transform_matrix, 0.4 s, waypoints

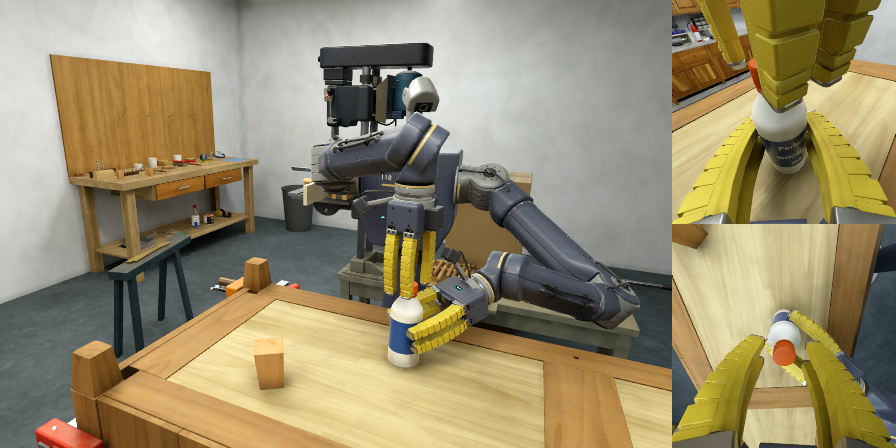R 697 131 1205, 0 0 -100, -97 24 0, 51. L 700 126 1118, 64 -70 -31, -74 -67 -1, 50. Camera 1377 244 1502, -90 -33 -27, -35 94 2
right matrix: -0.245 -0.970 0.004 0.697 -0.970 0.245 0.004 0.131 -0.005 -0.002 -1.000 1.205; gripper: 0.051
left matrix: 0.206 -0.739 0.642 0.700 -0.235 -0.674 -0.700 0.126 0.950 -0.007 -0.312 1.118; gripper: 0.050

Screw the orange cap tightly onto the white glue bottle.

right matrix: -0.184 -0.983 0.005 0.700 -0.983 0.184 -0.007 0.125 0.006 -0.006 -1.000 1.238; gripper: 0.075
left matrix: 0.210 -0.727 0.654 0.706 -0.232 -0.687 -0.689 0.130 0.950 -0.007 -0.313 1.121; gripper: 0.041
